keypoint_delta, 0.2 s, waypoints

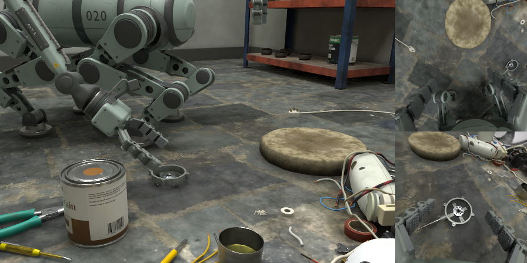R -76 296 750, 76 64 -3, -4 0 -100, 116. L 168 26 1036, 0 100 0, -27 0 -96, 116. Camera 361, 0 31 95, 100 -1 0

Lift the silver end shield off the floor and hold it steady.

R506525501500500500500500500 L500500500
